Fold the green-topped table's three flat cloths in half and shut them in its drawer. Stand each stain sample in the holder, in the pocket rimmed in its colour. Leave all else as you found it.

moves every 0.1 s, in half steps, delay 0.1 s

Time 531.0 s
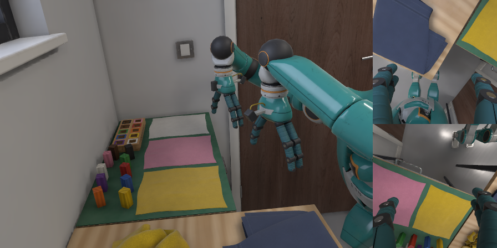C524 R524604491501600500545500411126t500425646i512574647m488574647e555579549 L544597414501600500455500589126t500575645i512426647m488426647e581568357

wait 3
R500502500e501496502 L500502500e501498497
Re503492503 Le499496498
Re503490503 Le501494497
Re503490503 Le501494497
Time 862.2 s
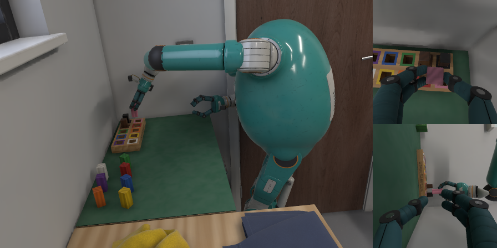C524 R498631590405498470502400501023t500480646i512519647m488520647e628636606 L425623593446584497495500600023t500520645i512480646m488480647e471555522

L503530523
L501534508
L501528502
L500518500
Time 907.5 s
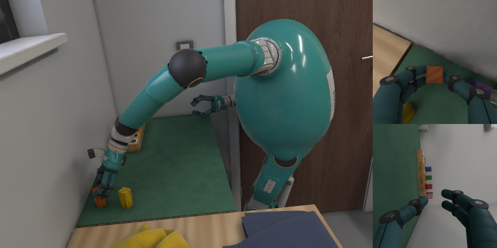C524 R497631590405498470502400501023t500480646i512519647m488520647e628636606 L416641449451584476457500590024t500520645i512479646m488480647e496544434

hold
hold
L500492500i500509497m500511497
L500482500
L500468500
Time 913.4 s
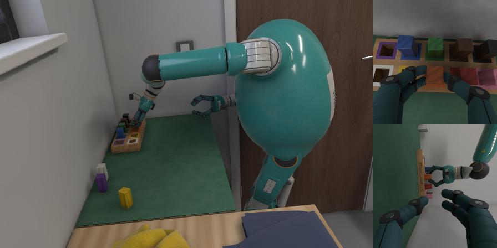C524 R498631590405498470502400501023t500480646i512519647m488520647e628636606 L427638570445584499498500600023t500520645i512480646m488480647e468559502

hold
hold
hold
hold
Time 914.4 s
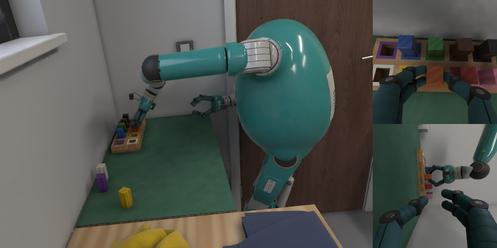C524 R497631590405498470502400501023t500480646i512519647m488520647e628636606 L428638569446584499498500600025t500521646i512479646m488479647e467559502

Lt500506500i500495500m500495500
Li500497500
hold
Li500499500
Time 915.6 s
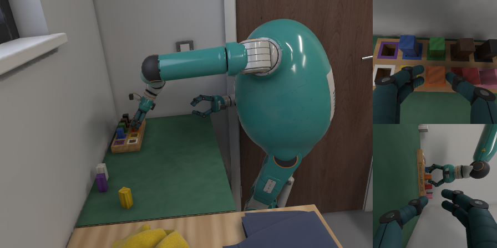C524 R497631590405498470502400501023t500480646i512519647m488520647e628636606 L427638569446584499498500600037t500528646i512473646m488473647e467559501

hold
L500492500
L500482500
L500470500
L501462497
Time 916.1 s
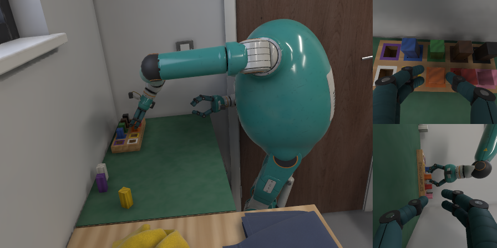C524 R497631590405498470502400501023t500480646i512519647m488520647e628636606 L427636569446584499498500600037t500528646i512473646m488473647e467558501

L503460486500496500500
L503466471500492500500
L506482443500486500500
L507494419500480500500
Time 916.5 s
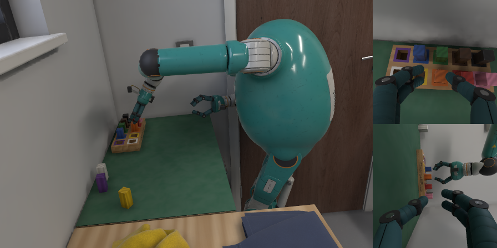C524 R498631590405498470502400501023t500480646i512519647m488520647e628636606 L428628564446584497495500600037t500528646i512473646m488473647e467553497

L506500406500476500500
L507500408499476498500
L509500407499478498500
L509502407500478500500e513486438
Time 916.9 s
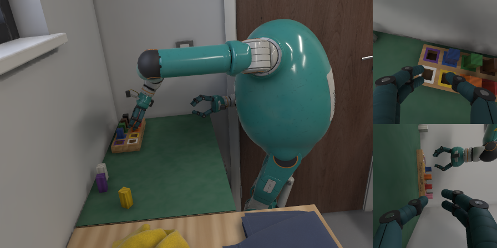C524 R497631590405498470502400501023t500480646i512519647m488520647e628636606 L430627544447584488478500598037t500528646i512473646m488473647e468551484

L508502405500476500500
L507500408500476500500
L507502408499476498500
L507500408499476498500
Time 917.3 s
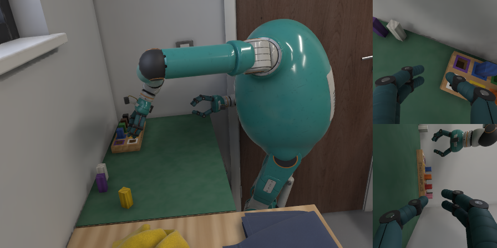C524 R497631590405498470502400501023t500480646i512519647m488520647e628636606 L431627527449584481464499593037t500528646i512473646m488473647e471549470

L509500407498476501500
L509500407498478501500
L508500405500478500500
L507500408500476500500e532482447
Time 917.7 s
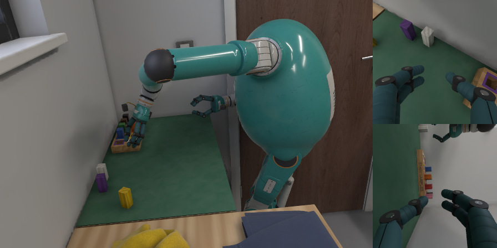C524 R498631590405498470502400501023t500480646i512519647m488520647e628636606 L433627504454584471447500585037t500528646i512473646m488473647e477547457

L507500408500476500500e532482454
L507500408500478500500
L506500406500478500500
L506502406499476498500
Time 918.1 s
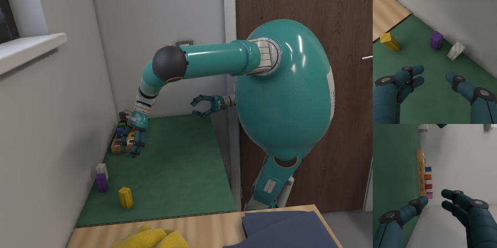C524 R497631590405498470502400501023t500480646i512519647m488520647e628636606 L435627486458584464435500576037t500528646i512473646m488473647e485543446

L506500406499476498500
L509500407500476500500
L509500407500478500500
L507502408500478500500
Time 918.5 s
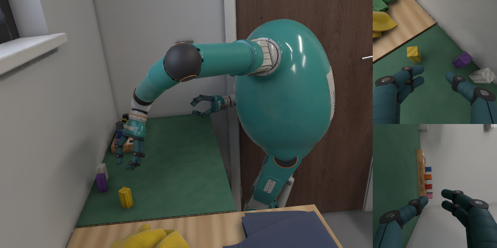C524 R497631590405498470502400501023t500480646i512519647m488520647e628636606 L437627464467584457421500561037t500528646i512473646m488473647e493541437

L505506415500478500500
L506514428500482500500
L502530454500488500500
L501544478
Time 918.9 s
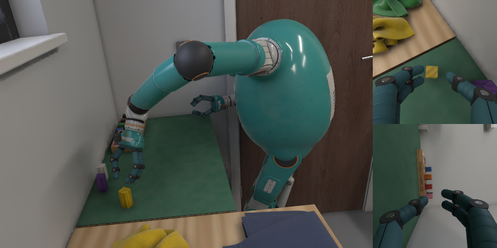C524 R498631590405498470502400501023t500480646i512519647m488520647e628636606 L439629448473584453414500550037t500528646i512473646m488473647e500540432

L500548496
L500542500
L500530500
L500518500e491500508
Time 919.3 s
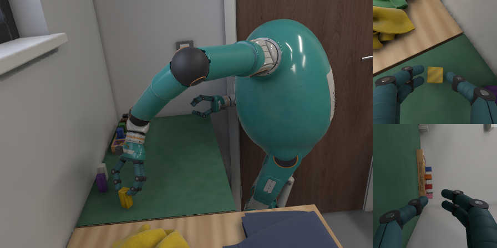C524 R497631590405498470502400501023t500480646i512519647m488520647e628636606 L439639445474584452412500548037t500528646i512473646m488473647e497543433

L500508500e492498508
hold
hold
hold
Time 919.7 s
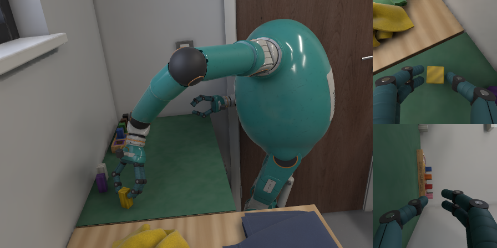C524 R498631590405498470502400501023t500480646i512519647m488520647e628636606 L439641445474584452412500548037t500528646i512473646m488473647e496543434

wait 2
Lt500495500i500504501m500506500
Li500504501
Lt500495500i500505500m500506500
Lt500495500i500506500m500506500
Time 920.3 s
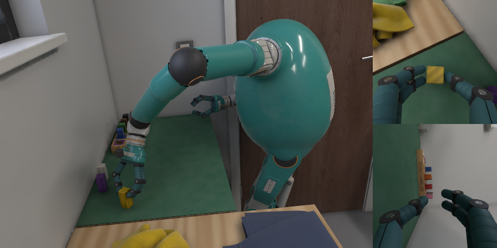C524 R497631590405498470502400501023t500480646i512519647m488520647e628636606 L439641445474584452412500548030t500524646i512476647m488478647e496543434

Lt500495500i500506500m500506500
Lt500499500i500506500m500501500
Lt500496498i500503498m500504498
Lt500491496i500506497m500508497
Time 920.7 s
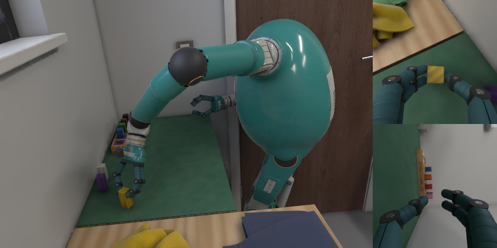C524 R498631590405498470502400501023t500480646i512519647m488520647e628636606 L439640445474584452412500548025t500523646i512480648m488480648e496543434

Lt500485494i500509496m500511496
hold
Lm500511496
Li500510497
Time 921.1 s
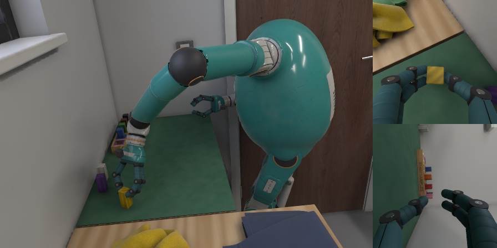C524 R497631590405498470502400501023t500480646i512519647m488520647e628636606 L439641445474584452412500548023t500521645i512481646m488481647e496543434

L500498500t500487496
L500490500
L500482500
L500470500
L500458500
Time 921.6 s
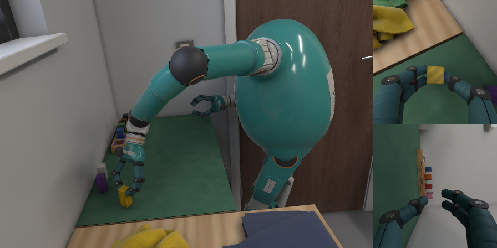C524 R497631590405498470502400501023t500480646i512519647m488520647e628636606 L439639445474584452412500548023t500521645i512481646m488481647e497543434

L500448504500502500500
L499446513500504500500
L497460540500510500500
L495478570500518500500
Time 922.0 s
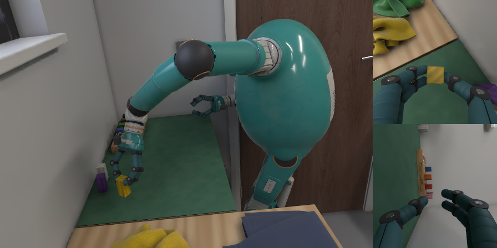C524 R497631590405498470502400501023t500480646i512519647m488520647e628636606 L438628446473584453413500550023t500521645i512481646m488481647e501539431

L492492588500524500500
L492496595498526501500
L491498597498526501500
L491500597500526500500
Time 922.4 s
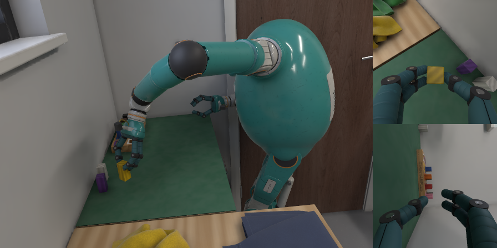C524 R497631590405498470502400501023t500480646i512519647m488520647e628636606 L437625464465584458422500563023t500521645i512481646m488481647e496540435

L491500597500526500500e459508541
L493500596500526500500e459506546
L493500596500526500500e459508548
L492502595500526500500
